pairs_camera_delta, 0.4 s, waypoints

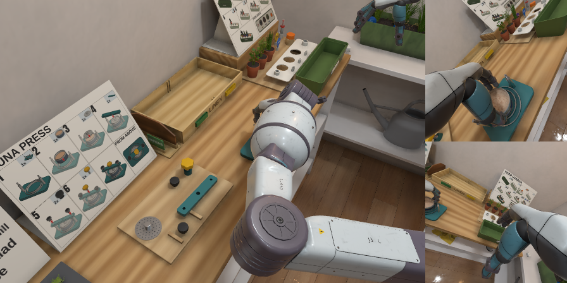R 553 -360 1124, 0 71 70, -76 -46 47, 119, tips 21 -14 152, 30 130 154, 6 130 155. L 197 -36 1154, 0 71 70, 46 62 -63, 76, tips 21 -9 153, 34 -105 155, 9 -107 154. Camera 1756, 0 -71 -70

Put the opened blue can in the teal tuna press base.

R: position x=+0 y=+0 z=+0 thumb thumb_x=+0 thumb_y=+0 thumb_z=+0 index index_x=+0 index_y=+0 index_z=+0 middle middle_x=+0 middle_y=+0 middle_z=+0 | L: position x=-2 y=+1 z=+0 rotation rx=-2.1 ry=-1.8 rz=+1.9 grip=+13 thumb thumb_x=-1 thumb_y=+8 thumb_z=+0 index index_x=+0 index_y=-8 index_z=+0 middle middle_x=+0 middle_y=-7 middle_z=+1
